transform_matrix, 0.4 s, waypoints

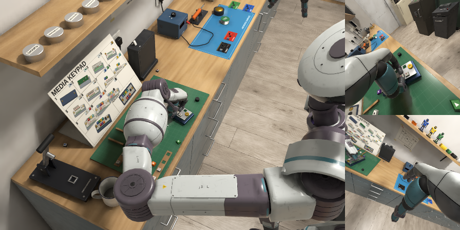R 327 -561 405, 0 0 -100, 100 -9 0, 119, tips 21 -14 152, 30 130 154, 6 130 155. L 626 -129 40, 1 0 -100, 22 98 0, 2, tips 24 -41 133, 27 -71 136, 9 -55 82. Camera 262 696 1097, 27 -58 -77, -90 -43 1
right matrix: 0.091 0.996 0.002 0.327 0.996 -0.091 0.001 -0.561 0.002 0.002 -1.000 0.405; gripper: 0.119; thumb: 0.021 -0.014 0.152; index: 0.030 0.130 0.154; middle: 0.006 0.130 0.155
left matrix: -0.975 0.221 0.008 0.626 0.221 0.975 -0.002 -0.129 -0.008 0.000 -1.000 0.040; gripper: 0.002; thumb: 0.024 -0.041 0.133; index: 0.027 -0.071 0.136; middle: 0.009 -0.055 0.082

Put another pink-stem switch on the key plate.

left gripper: 0.003; thumb: 0.024 -0.040 0.133; index: 0.027 -0.072 0.136; middle: 0.009 -0.055 0.083
